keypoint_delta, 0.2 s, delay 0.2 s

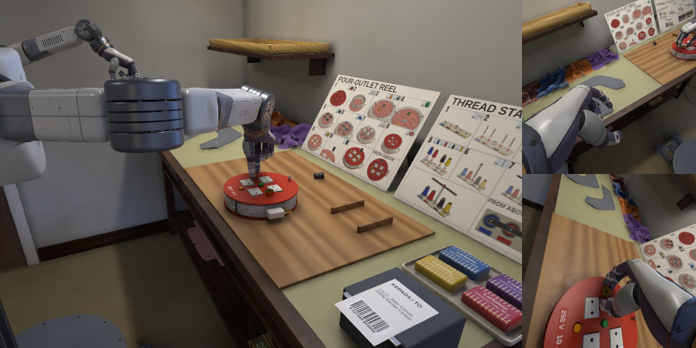R -20 351 847, 0 100 -1, 8 1 100, 26, tips 15 26 125, 24 67 125, 6 67 125, -10 40 66, -22 39 59. L -481 195 1263, 10 93 -36, -95 -2 -32, 27, tips 15 -14 124, 21 -77 125, 6 -34 76, -9 -32 67, -20 -34 61. Base. Camera 1225, 0 39 92, 100 0 0

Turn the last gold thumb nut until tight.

R499501501533500515470500486t500500499i500499500m500500500r500500500l500500500 L500500501504500500496499497t500500500i500500500m500500500r500500501l501500501
